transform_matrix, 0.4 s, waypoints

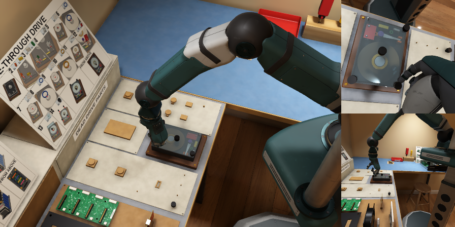R 397 438 86, 56 21 -80, -75 -29 -60, 51, tips 15 3 125, 16 93 125, 6 44 74. Base. Camera -340 606 1145, 59 -19 -79, -31 -95 0
matrix: 0.361 -0.747 0.558 0.397 -0.932 -0.292 0.213 0.438 0.004 -0.597 -0.802 0.086; gripper: 0.051; thumb: 0.015 0.003 0.125; index: 0.016 0.093 0.125; middle: 0.006 0.044 0.074
base: 0.000 0.000 0.000

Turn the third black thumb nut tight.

matrix: -0.547 -0.668 0.504 0.396 -0.837 0.437 -0.329 0.420 -0.001 -0.602 -0.798 0.086; gripper: 0.048; index: 0.014 0.087 0.126
